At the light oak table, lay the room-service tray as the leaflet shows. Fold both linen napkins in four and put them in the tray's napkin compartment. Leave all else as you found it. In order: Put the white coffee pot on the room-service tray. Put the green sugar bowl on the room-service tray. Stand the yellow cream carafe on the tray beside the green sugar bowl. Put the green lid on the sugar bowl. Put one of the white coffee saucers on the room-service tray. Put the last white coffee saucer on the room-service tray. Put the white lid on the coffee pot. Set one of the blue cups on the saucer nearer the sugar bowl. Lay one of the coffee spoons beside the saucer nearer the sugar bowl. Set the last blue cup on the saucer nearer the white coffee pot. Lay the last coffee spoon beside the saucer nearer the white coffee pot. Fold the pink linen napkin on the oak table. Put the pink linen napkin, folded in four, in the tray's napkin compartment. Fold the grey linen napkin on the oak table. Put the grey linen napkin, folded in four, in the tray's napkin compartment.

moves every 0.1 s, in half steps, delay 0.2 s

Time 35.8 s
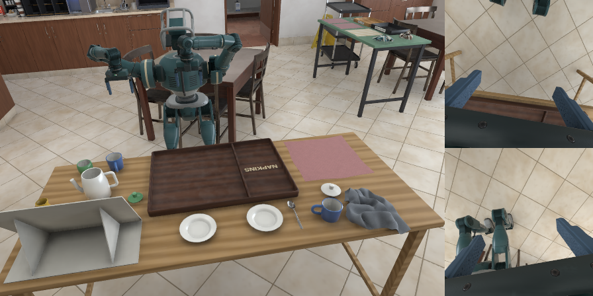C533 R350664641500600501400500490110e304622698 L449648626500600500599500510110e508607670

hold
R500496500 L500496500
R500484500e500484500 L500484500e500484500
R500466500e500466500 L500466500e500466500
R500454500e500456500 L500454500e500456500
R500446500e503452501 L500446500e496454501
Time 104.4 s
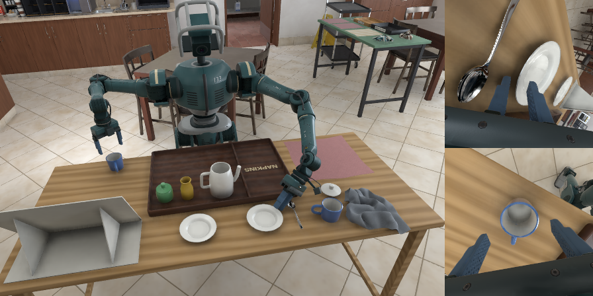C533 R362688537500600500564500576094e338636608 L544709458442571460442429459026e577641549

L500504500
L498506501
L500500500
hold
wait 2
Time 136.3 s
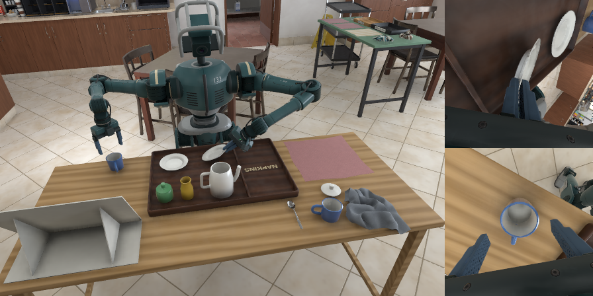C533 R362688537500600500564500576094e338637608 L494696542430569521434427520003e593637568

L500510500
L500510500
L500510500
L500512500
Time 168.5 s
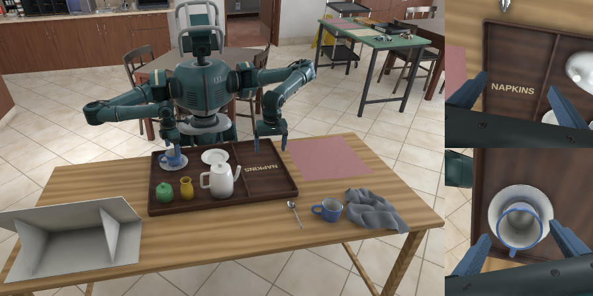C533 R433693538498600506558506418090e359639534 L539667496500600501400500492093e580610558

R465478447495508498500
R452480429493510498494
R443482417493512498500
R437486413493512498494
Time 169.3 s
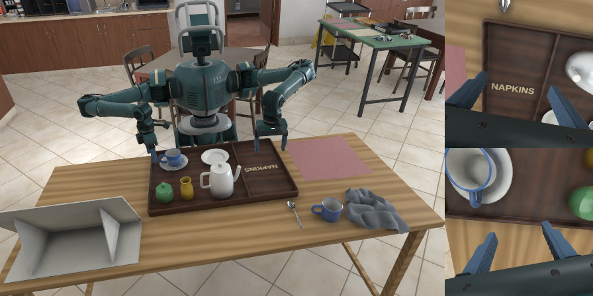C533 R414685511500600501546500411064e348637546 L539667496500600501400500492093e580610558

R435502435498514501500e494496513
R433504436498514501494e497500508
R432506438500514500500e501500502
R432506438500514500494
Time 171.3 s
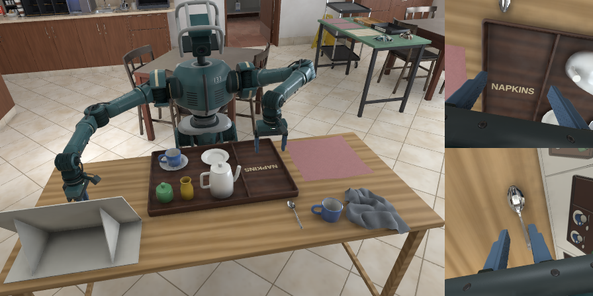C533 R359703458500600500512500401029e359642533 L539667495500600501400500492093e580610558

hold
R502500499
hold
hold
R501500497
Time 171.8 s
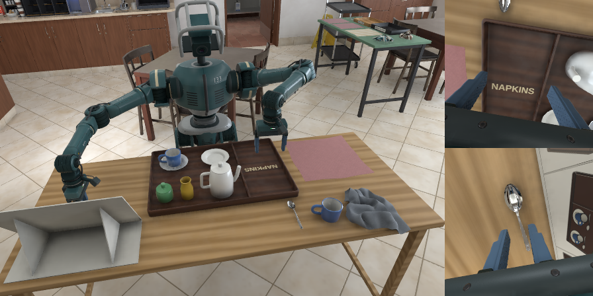C533 R359704457500600500512500401029e360643533 L539667496500600501400500492093e580610558

hold
hold
hold
R500506500
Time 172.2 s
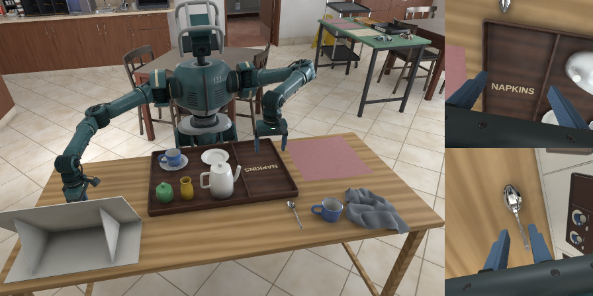C533 R359704457500600500512500401029e360643532 L539667496500600501400500492093e580610558

R500512500
R499520498502498499500
R499524498502498499497
R499526498500498500500
R499524498
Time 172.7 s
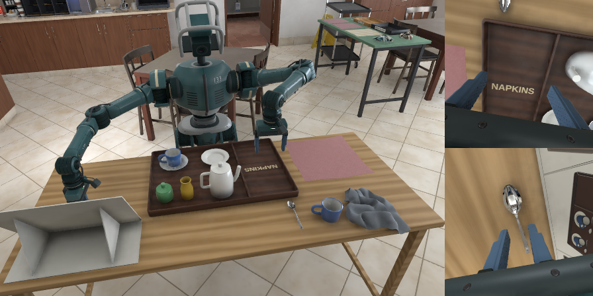C533 R359707457500600500513500401029e361644532 L539667496500600501400500492093e580610558

R499518498500498500500
R500512500
R500508500
hold
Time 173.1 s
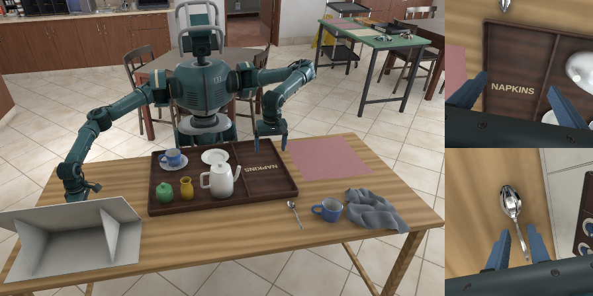C533 R359712456500600500514500401026e362646531 L539667496500600501400500492093e580610558

hold
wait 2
R500498500
R498498501
hold
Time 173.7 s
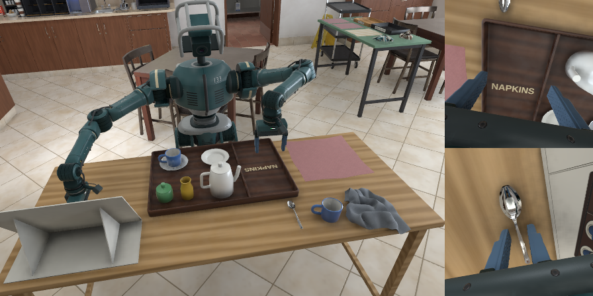C533 R359713456500600500514500401026e363646531 L539667496500600501400500492093e580610558

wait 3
R500502500
R500504500
R500506500
R500506500
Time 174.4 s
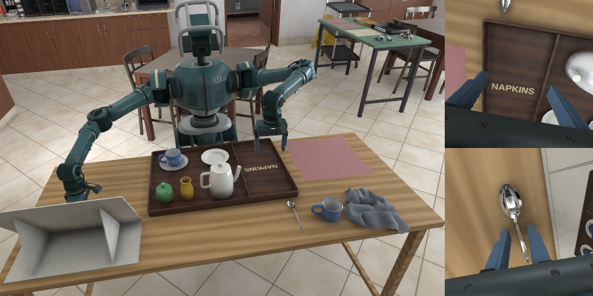C533 R358713457500600500514500401026e362646531 L539667496500600501400500492093e580610558

R500504500
R500504500
R500504500
R500506500
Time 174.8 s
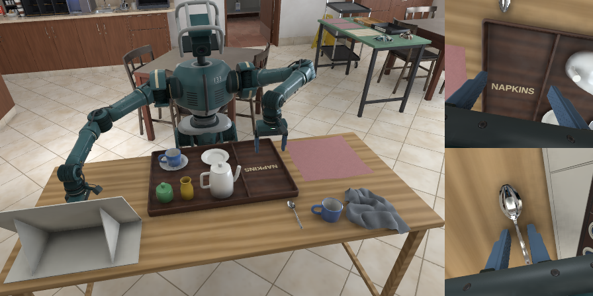C533 R359714457500600500514500401026e363647531 L539667496500600501400500492093e580610558

R500506500
R500504500
R500504500
R500504500
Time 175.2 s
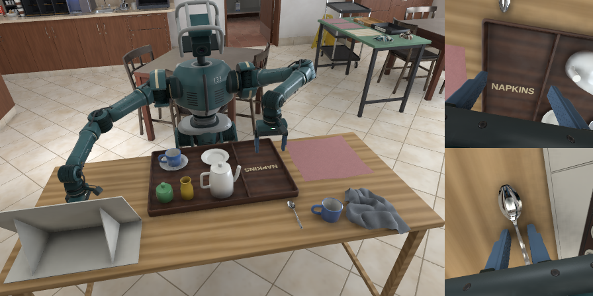C533 R359715456500600500514500401026e363647531 L539667496500600501400500492093e580610558

R500500500
hold
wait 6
R500498500500500500496
hold
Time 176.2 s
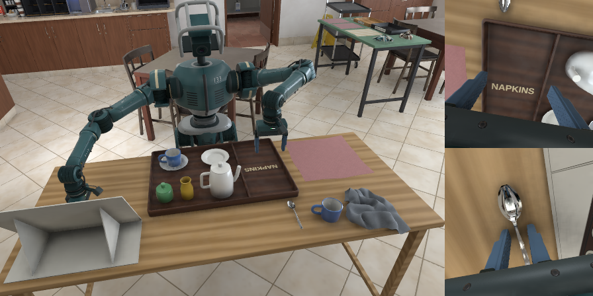C533 R359715456500600500514500401026e363647530 L539667496500600501400500492093e580610558

R500498500500500500496
R500500500
R500500500500500500496
hold
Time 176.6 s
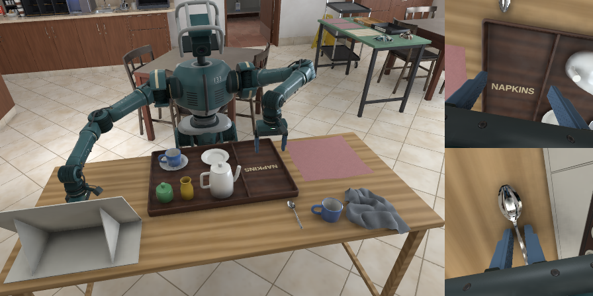C533 R359715456500600500514500401018e363647530 L539667496500600501400500492093e580610558

R500500500500500500496
hold
R500500500500500500497
hold
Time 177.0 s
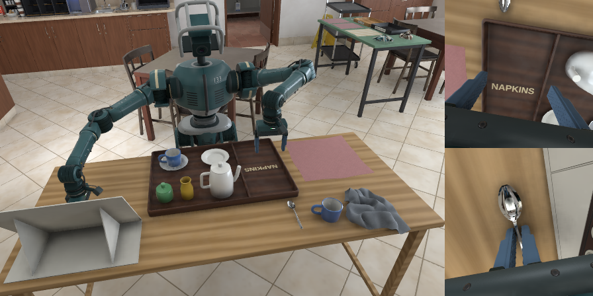C533 R359715456500600500514500401010e363647530 L539667496500600501400500492093e580610558

R500500500500500500497
hold
hold
R500500500500500500505
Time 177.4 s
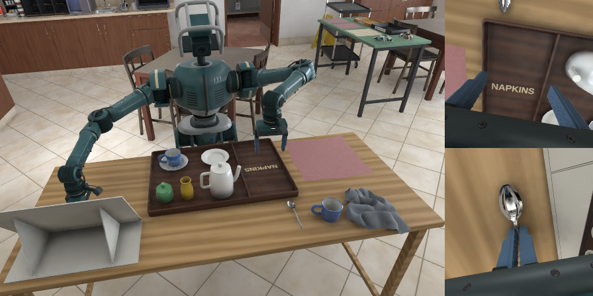C533 R359715456500600500514500401005e363647530 L539667496500600501400500492093e580610558

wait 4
R499490503
R500478506500498500500
R501466508499494498500
R504460509499492498500
R502458512500492500500
R505460513500492500500
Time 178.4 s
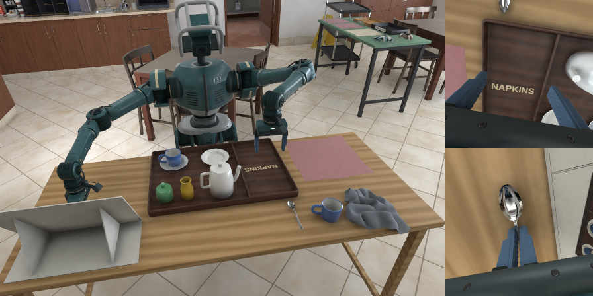C533 R359711457500600500516500401005e361646532 L539667496500600501400500492093e580610558

R504468516500490500500
R506476515500488500500
R508480516500484500500
R511480517500482500500
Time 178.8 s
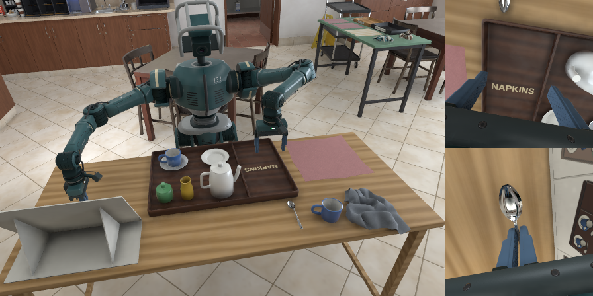C533 R359703460500600500523500403005e357642536 L539667496500600501400500492093e580610558

R513480518500480500500
R513480518500478500500
R515482518500474500500
R518484519500472500500
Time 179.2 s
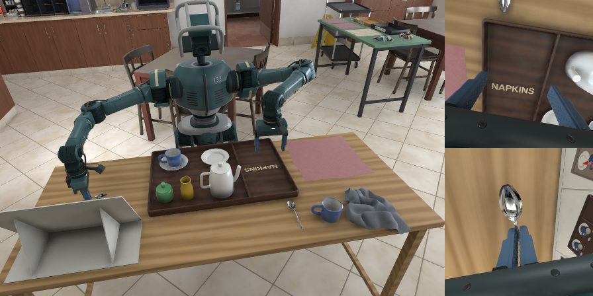C533 R362698464500600500535500406005e354641539 L539667496500600501400500492093e580610558

R520484520500470500500
R521484522500468500500
R521484522500466500500
R523486521500464500500
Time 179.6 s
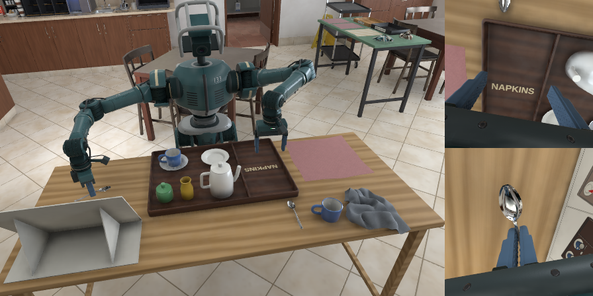C533 R365695468500600500554500416005e351640542 L539667496500600501400500492093e580610558

R526486522500464500500
R527488522500464500500
R527488522500462500500
R526490522500462500500
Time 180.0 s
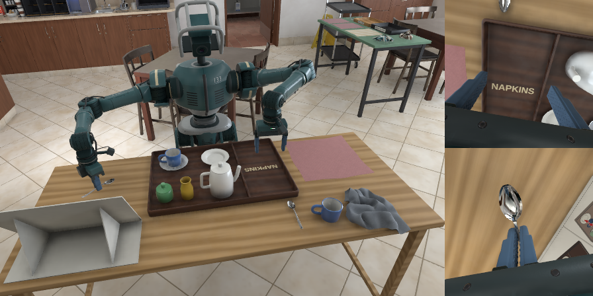C533 R370691473500600500574500433005e349639545 L539667496500600501400500492093e580610558

R527490522500464500500
R527490522500464500500
R527492522500462500500
R528494524500464500500
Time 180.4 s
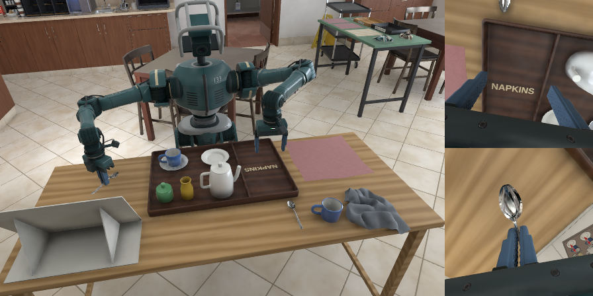C533 R376689478500600500590500456005e347639547 L539667496500600501400500492093e580610558

R530496523500466500500
R529496521500466500500
R529496519500466500500
R527496520500468500500
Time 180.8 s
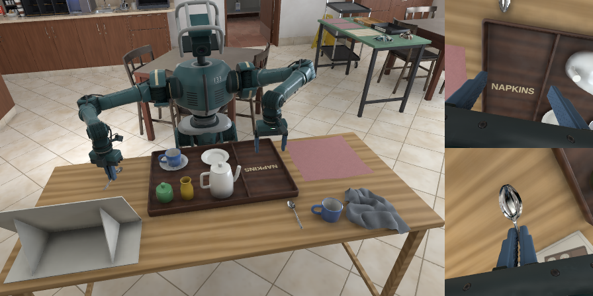C533 R383688483500600500598500482005e347638549 L539667496500600501400500492093e580610558

R527498520500470500500
R527500520500472500500e499494498
R529500519500470500500e501492497
R529500519500470500500
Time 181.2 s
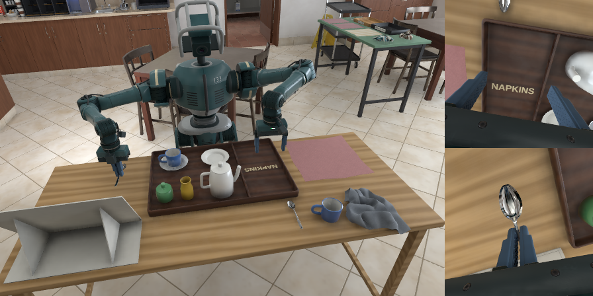C533 R389687487500600500600500507005e346638549 L539667496500600501400500492093e580610558

R530502518500468500500
R533502520500466500500
R533502520500466500500
R534502521500466500500
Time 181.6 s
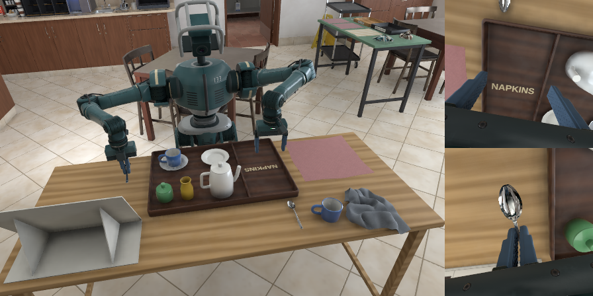C533 R395687491500600500596500529005e347638549 L539667496500600501400500492093e580610558

R534504521500464500500
R536504521500464500500
R536504521500462500500
R538504520500462500500
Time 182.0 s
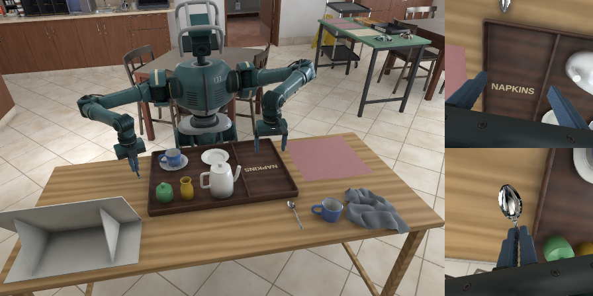C533 R402688496500600500584500553005e348638547 L539667496500600501400500492093e580610558

R538506520500462500500
R536506521500464500500
R536506521500464500500
R536506521500464500500
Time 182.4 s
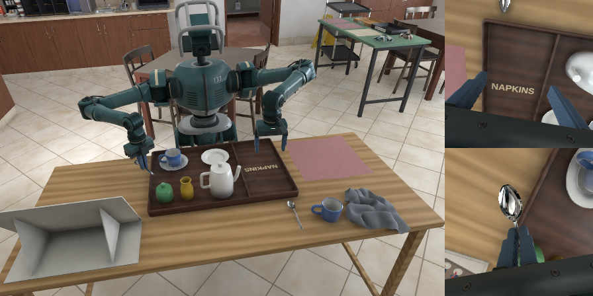C533 R410689500500600500566500575005e349639544 L539667496500600501400500492093e580610558

R535506519500464500500
R534508517500464500500e514498482
R532508518500466500500e518498480
R532508516500468500500e518498480
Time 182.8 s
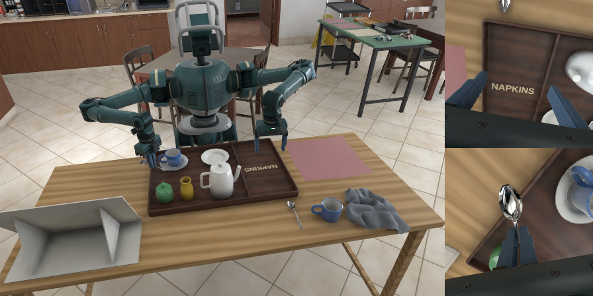C533 R418690504500600500543500590005e352640541 L539667496500600501400500492093e580610558

R531508514500470500500
R528508513500474500500
R526510513500476500500
R524510512500476500500
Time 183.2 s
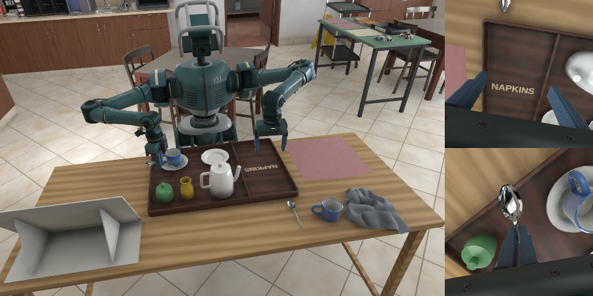C533 R425692508500600500520500598005e356639537 L539667496500600501400500492093e580610558

R521512511500478500500
R520512507500482500500
R517512506500486500500
R515514505500488500500
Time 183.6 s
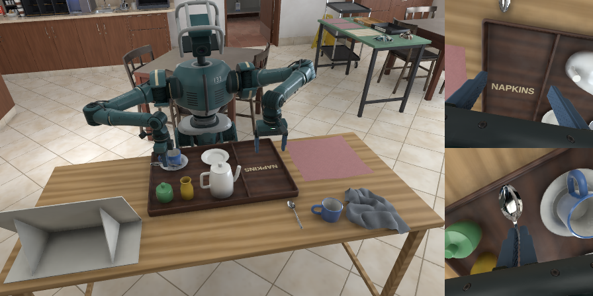C533 R430694510500600500502500600005e359640534 L539667496500600501400500492093e580610558

R512520504500488500500
R512528504500490500500
R511536502500492500500
R510540503500492500500
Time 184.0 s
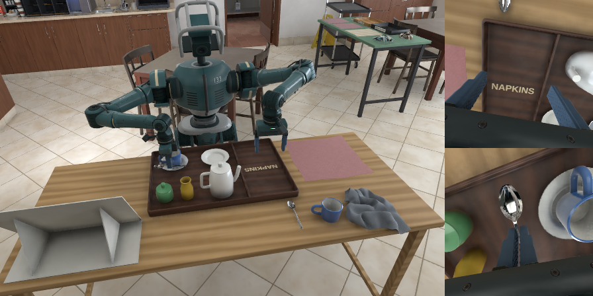C533 R434697512500600500492500600005e361642531 L539667496500600501400500492093e580610558

R509540501500494500500
R507538502500496500500
R504530500
R503520501499498498500
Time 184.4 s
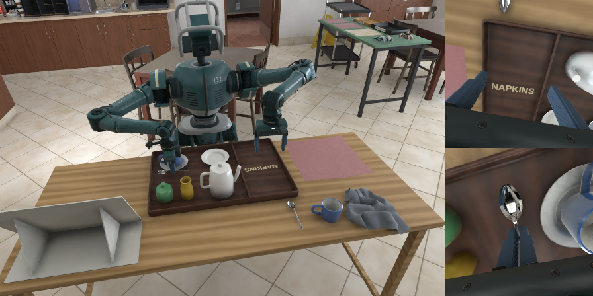C533 R436706512499600500486499599005e363646530 L539667496500600501400500492093e580610558

R500510500
R500504500
hold
hold
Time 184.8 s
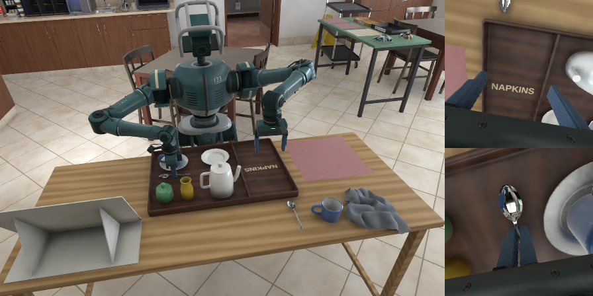C533 R436711512500600500484500599005e363648530 L539667496500600501400500492093e580610558

hold
R500502500
hold
R500504500
R500504500
R500506500
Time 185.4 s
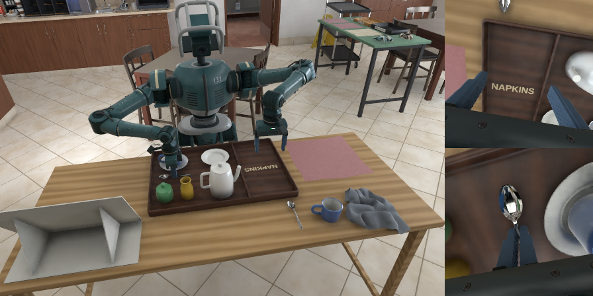C533 R437711512500600500484500599005e364648530 L539667496500600501400500492093e580610558

hold
R500504500
R500504500
R500506500
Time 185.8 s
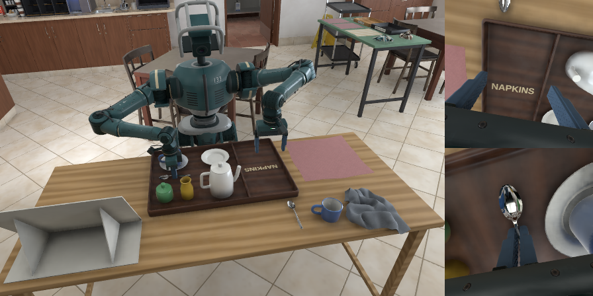C533 R437712512500600500484500599005e364649530 L539667496500600501400500492093e580610558

R500504500
R500504500
R500506500
R500500500
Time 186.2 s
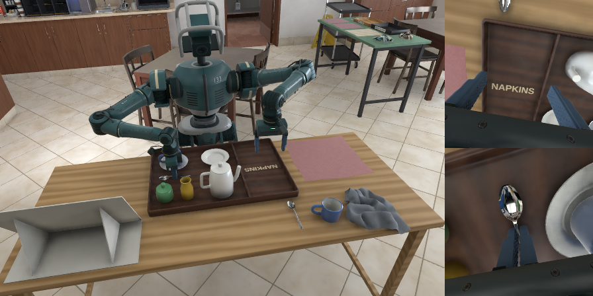C533 R437713512500600500484500599005e364649530 L539667496500600501400500492093e580610558

hold
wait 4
R500500500500500500515
hold
hold
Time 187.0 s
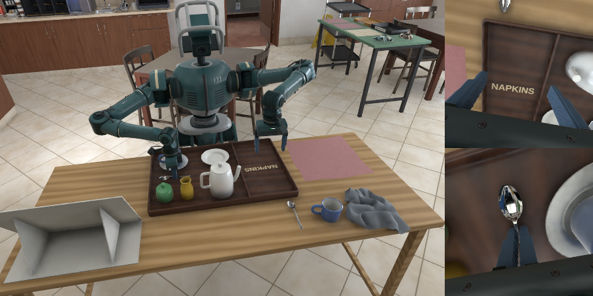C533 R437713512500600500484500599005e364649530 L539667496500600501400500492093e580610558

hold
hold
hold
R500488500
R500476500
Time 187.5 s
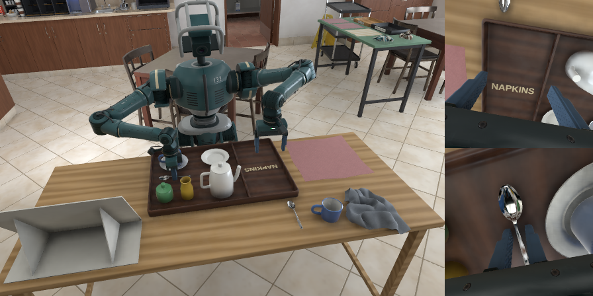C533 R437713512500600500484500599020e364649530 L539667496500600501400500492093e580610558

R498464501
R498456501
R500450500
R500452500501500502503
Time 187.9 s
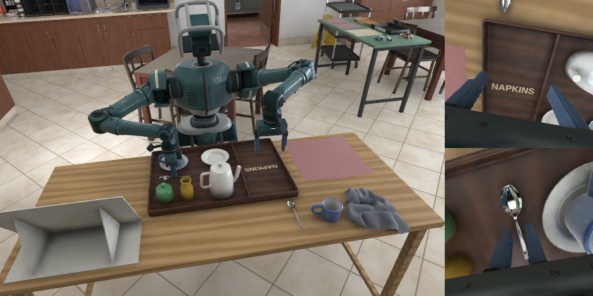C533 R436707512500600500484500599020e363647530 L539667496500600501400500492093e580610558

R500452500
R500454500
R496456501500502500500
R493458503500504500500
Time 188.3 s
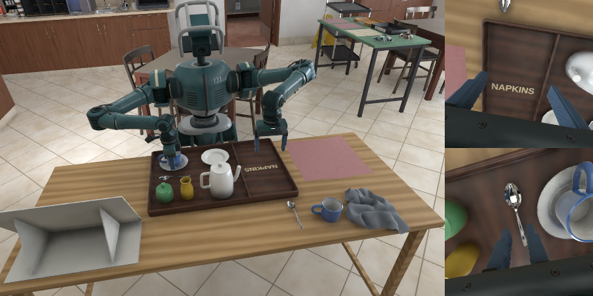C533 R436696512500600500484500599023e363643530 L539667496500600501400500492093e580610558

R488458502500506500500
R482460503500510500503
R478460504500514500500
R474460505500518500503
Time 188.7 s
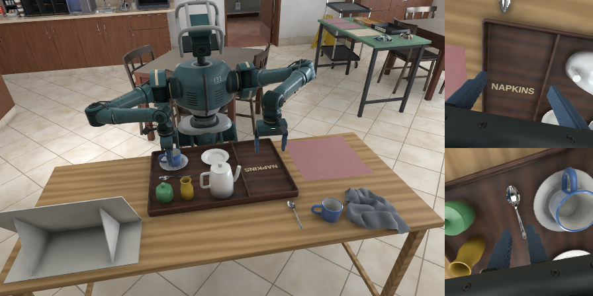C533 R434687513500600500488500599023e362639530 L539667496500600501400500492093e580610558

R468460506500520500500
R464462505500522500500
R460464507500524500500
R456464508500528500505
